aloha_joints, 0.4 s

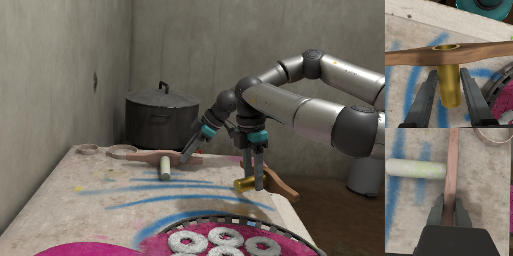R joints -63 130 29 76 99 -31 19, 562 -408 38, 51 -11 -85, 5 -99 16, 17. L joints 90 -15 -86 50 97 -97 85, 397 -152 85, -18 -1 -98, -34 94 5, 36. Torso joints 151. Camera 618 660 455, -7 -96 -29, -99 5 9
[1.571, -0.255, -1.495, 0.866, 1.686, -1.698, 1.483, 0.46, -1.103, 2.271, 0.512, 1.331, 1.724, -0.533, 0.332, 0.21, 0.151]

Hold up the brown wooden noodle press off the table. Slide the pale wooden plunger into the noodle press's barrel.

[1.584, -0.230, -1.465, 0.841, 1.706, -1.728, 1.740, 0.00, -1.106, 2.273, 0.512, 1.327, 1.725, -0.534, 0.332, 0.00, 0.151]
